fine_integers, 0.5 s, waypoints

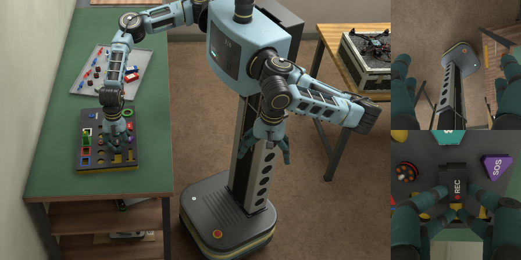R 526 -53 901, 4 10 -99, -93 37 0, 20, tips 19 -16 131, 19 20 132, -19 8 128, -19 -7 128. L 235 422 1173, 0 0 -100, 80 -60 0, 112, tips 19 66 131, 19 -66 131, -19 -66 131, -19 66 131. Base. Camera 821 1028 2046, -36 -62 -70, -88 48 3
52602,-5307,90087,-17190,25211,869,2042,1870,-1627,13147,1857,2036,13155,-1857,815,12822,-1857,-672,12825,23501,42224,117297,-28126,-13971,46,11170,1857,6610,13104,1857,-6611,13102,-1857,-6611,13103,-1857,6613,13102,0,0,0

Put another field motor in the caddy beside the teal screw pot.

52392,-7889,93645,-17195,25218,869,3353,1869,-2445,13095,1857,2502,13135,-1857,2352,13038,-1857,-2407,13118,23502,42256,117285,-28124,-13970,39,11170,1857,6612,13103,1857,-6611,13102,-1857,-6610,13103,-1857,6616,13100,-2,2,1
